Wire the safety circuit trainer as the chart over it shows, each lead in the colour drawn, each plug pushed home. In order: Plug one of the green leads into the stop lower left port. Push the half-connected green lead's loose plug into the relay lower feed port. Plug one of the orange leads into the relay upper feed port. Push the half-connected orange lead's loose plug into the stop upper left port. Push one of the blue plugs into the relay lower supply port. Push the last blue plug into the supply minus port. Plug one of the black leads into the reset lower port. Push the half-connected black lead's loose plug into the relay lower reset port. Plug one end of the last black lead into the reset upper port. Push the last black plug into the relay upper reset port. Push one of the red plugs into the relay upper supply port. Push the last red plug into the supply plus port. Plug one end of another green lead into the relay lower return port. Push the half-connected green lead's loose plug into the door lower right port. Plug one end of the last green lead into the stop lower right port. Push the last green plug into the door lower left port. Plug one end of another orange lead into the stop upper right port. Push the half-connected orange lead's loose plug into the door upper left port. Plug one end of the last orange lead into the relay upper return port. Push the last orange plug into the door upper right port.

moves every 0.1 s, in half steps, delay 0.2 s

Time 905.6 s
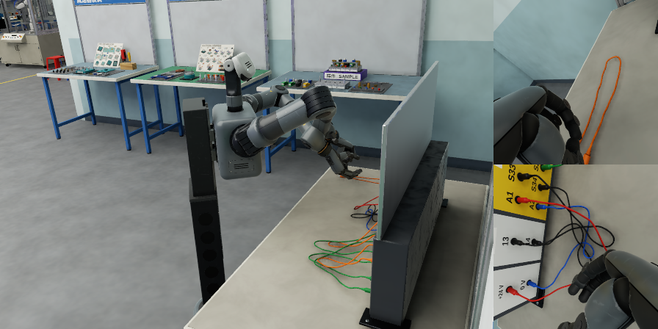C523 R598681667592523531496586449037t517520624i526573625m506574625r487541567e550596602 L599704729501600500408501462000t517458608i524448608m506456569r487459562e528638795

R506496462497506500500 Lt500509500i501492501m500500503r500501503
R510494433497510500500 Lt500516501i501486501m500500505r500501505
R516494408497514500500e456504435 Lt500516501i501486501m500500505
R519492393497516500500e444508430 L499492498
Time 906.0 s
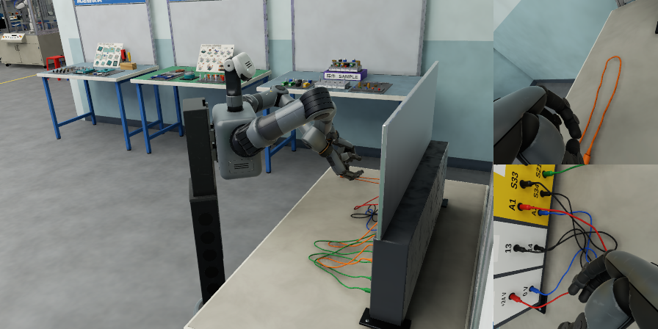C523 R599681663593523530495586449037t517520624i526573625m506574625r487541567e549596599 L599704729501600500408501462000t516460607i525446608m506456570r487459562e528638795

R520492390494518499500 L499482498t500504500
R518492391494518499500 L498470507500506500500t501500500
R519492393494518499500e433540425 L495458519500514500500
R519492395494516499500e431552430 L485458542500530500500i500501500
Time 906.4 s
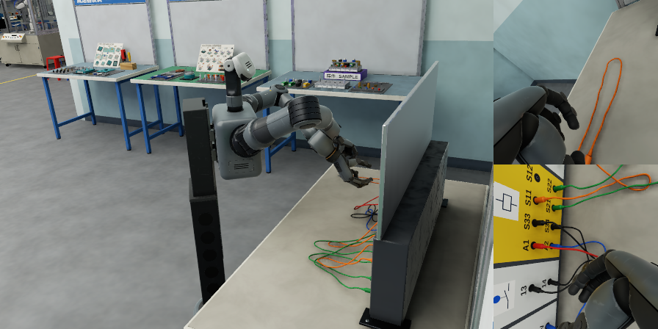C523 R602680642595524519489584447037t517520624i526573625m506574625r487541567e537598584 L599702729501600500408501462015t516476608i526432609m506456575r487460566e527637796

R517492397494516499500 L475464566498548501500
R514492415494514499500 L470472585500560503500
R508494445497510500500 L468474592498564501500
R504498473 L470474588498564501500
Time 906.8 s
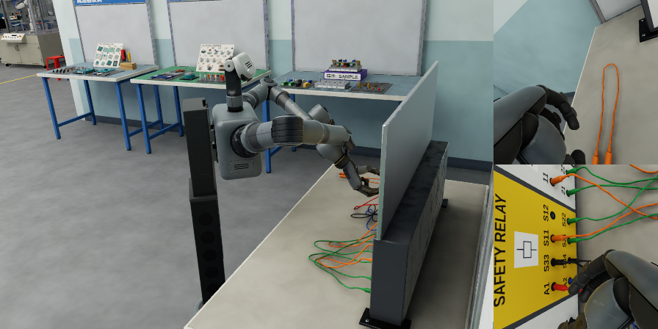C523 R607678616597524505482582446037t517520624i526573625m506574625r487541567e522607569 L595693739500600500401500488014t517475608i526433609m506456575r487460566e515630803

L473476585498562501500
R502500499500502500500 L475476581498558501500
L475476578498554501500
L475476578498554501500
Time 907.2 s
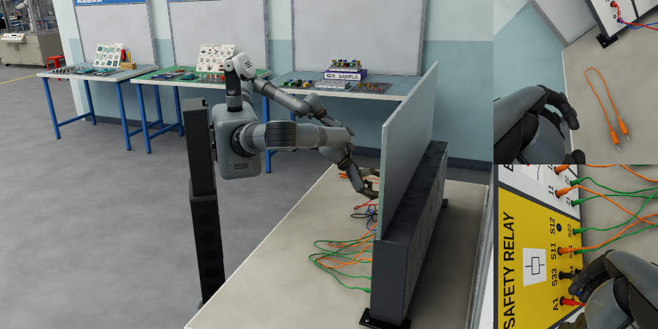C523 R607678611597524502481582446037t517520624i526573625m506574625r487541567e518610567 L590688756500600501404500529014t517475608i526433609m506456575r487460566e491620809

L474476580500558503500
R500500500 L474476577500560503500
L477480564498550501500
L483484546498536501500
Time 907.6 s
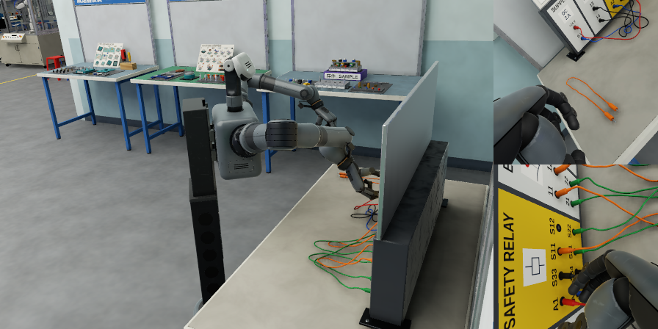C523 R607678611597524502480582446037t517520624i526573625m506574625r487541567e518609567 L584683775501600501427500569014t517475608i526433609m506456575r487460566e482616809

L490492523500520503500
L497498505500508503500
hold
L500500500
